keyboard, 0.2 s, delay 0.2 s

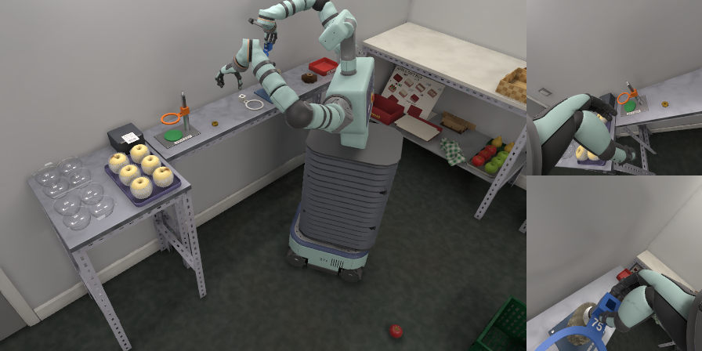R 37 805 1853, -19 97 14, 57 0 82, 23, tips 12 20 104, 18 56 105, 4 56 105. L -114 746 1337, 5 99 16, 95 0 -32, 58, tips 12 -4 104, 18 -75 105, 3 -75 106. Base. Camera 1947, 1 67 74, 100 -1 0

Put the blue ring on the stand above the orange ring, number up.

R> a34 f1 s23 e5 x15 thumb 1 0 -1 middle 0 1 1
